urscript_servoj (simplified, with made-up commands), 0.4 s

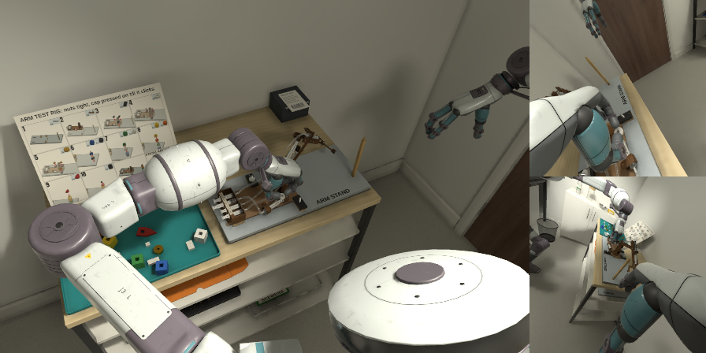R joints -22 127 52 65 149 -82 -83, 805 -449 223, 0 1 -100, 9 100 1, 119, tips 21 -14 152, 30 130 154, 6 130 155. L joints 132 51 -95 112 95 -53 -4, 702 85 97, 0 3 -100, -43 90 3, 4, tips 25 -39 134, 27 -72 136, 9 -56 79. Torso joints 292. Base. Camera -36 240 1015, 66 -9 -75, -10 -99 4
right: servoj([-0.3916, 2.2187, 0.9129, 1.1322, 2.5937, -1.4344, -1.4448])
right: rq_move(0)
right: set_thumb([0.021, -0.014, 0.152])
right: set_index([0.030, 0.130, 0.154])
right: set_middle([0.006, 0.130, 0.155])
left: servoj([2.3018, 0.8854, -1.6554, 1.9527, 1.6654, -0.9303, -0.0721])
left: rq_move(247)
left: set_thumb([0.025, -0.039, 0.134])
left: set_index([0.027, -0.072, 0.136])
left: set_middle([0.009, -0.056, 0.079])
set_torso([0.292])
set_base([0.000, 0.000, 0.0000])

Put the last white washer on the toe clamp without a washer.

right: servoj([-0.3925, 2.2181, 0.9128, 1.1328, 2.5939, -1.4335, -1.4453])
left: servoj([2.2918, 0.7817, -1.6664, 1.9107, 1.5965, -0.9037, 0.0419])
left: rq_move(255)
left: set_thumb([0.026, -0.048, 0.130])
left: set_index([0.029, -0.063, 0.132])
set_base([0.000, 0.000, 0.0001])
